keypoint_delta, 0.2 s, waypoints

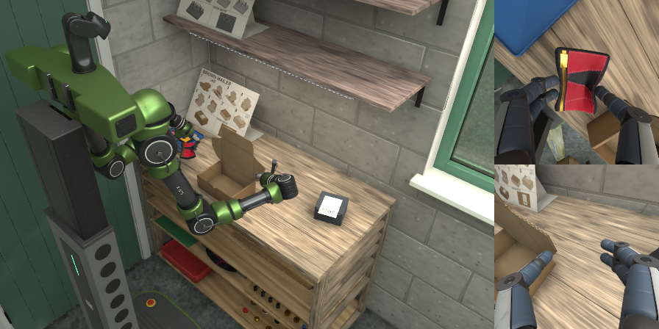R 111 1247 1479, 14 53 84, 99 1 -17, 72, tips 0 -46 146, 12 44 147, -12 44 147. L -286 1305 1761, 2 99 15, 100 -3 4, 53, tips 0 36 146, 12 -34 147, -12 -35 147. Camera 2274, 0 62 78, 100 0 0

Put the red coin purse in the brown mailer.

R500500500500500501500500500t500501500m500500500 L526500469503500488514500516t500499500i500501500m500502500
